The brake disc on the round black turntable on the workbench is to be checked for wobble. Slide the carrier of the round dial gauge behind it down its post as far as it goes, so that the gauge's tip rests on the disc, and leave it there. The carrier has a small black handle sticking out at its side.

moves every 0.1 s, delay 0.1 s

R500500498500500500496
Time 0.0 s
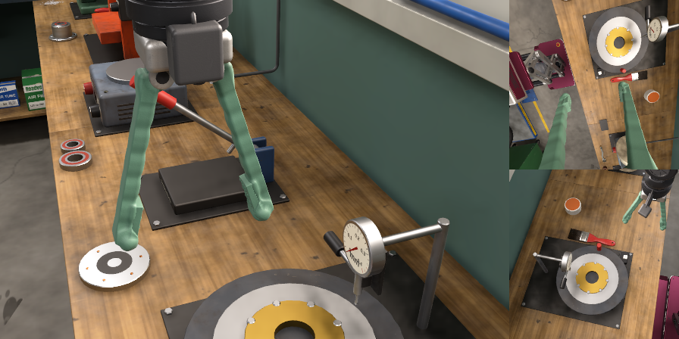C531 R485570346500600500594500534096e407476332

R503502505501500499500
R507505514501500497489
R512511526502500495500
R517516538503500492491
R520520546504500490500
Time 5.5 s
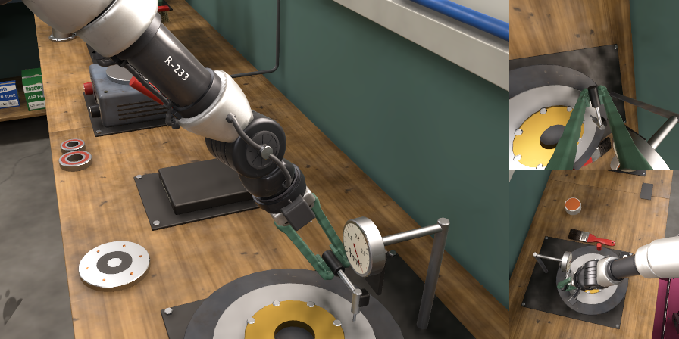C531 R528635409548586517581449530013e443516368

R501507498500500501527
hold
R501504499500500500500
hold
R498494498
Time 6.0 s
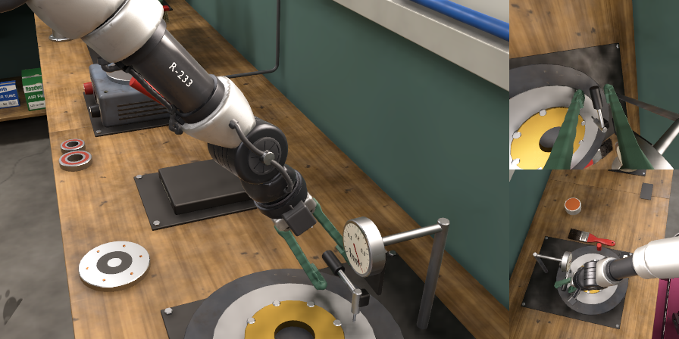C531 R528637409547586517581450530040e443517369

R495488496
R488477494
R480467491
R474462489
R471463487
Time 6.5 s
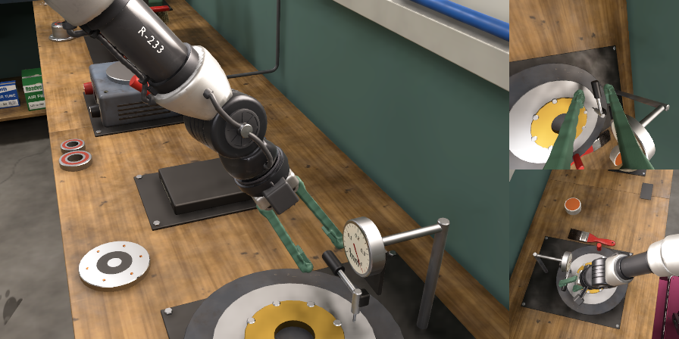C531 R519623406548586517581449530040e434504365

R469465486
R467467485
R471473486
R479481489
R488490494
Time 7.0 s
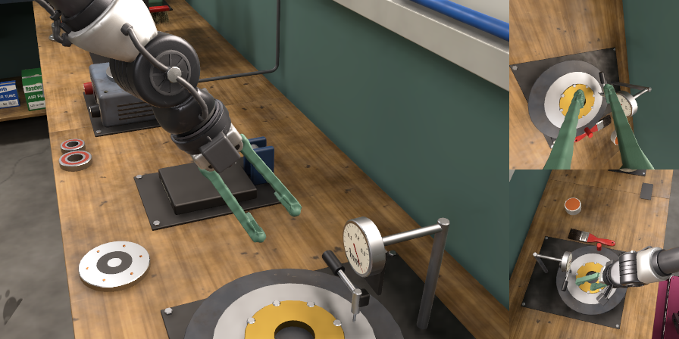C531 R503607400548586517581449529040e418488358

R496497497
hold
hold
hold
hold
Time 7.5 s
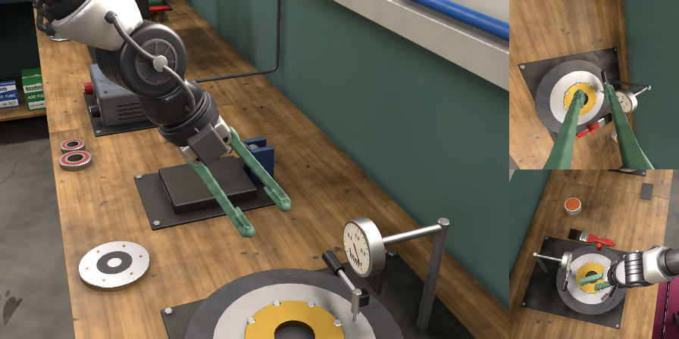C531 R502606400547586517581450530040e417487358

hold
hold
hold
hold
hold
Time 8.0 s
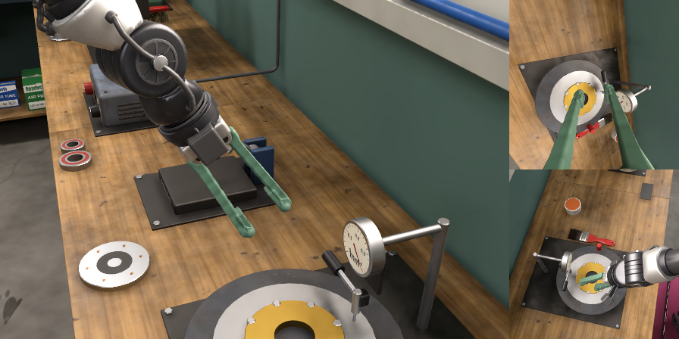C531 R502606400547586517581450530040e417487358

hold
hold
hold
hold
hold
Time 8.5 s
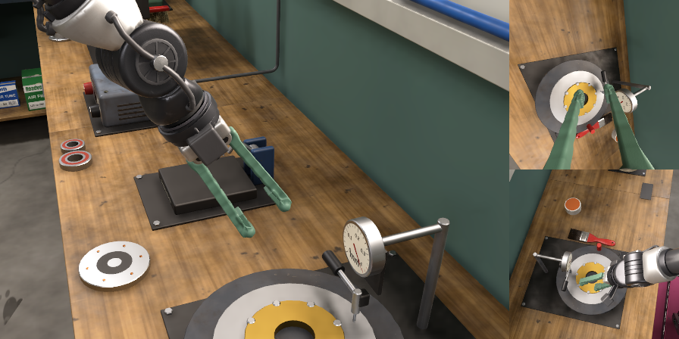C531 R502606400547586517581450530040e417487358

done
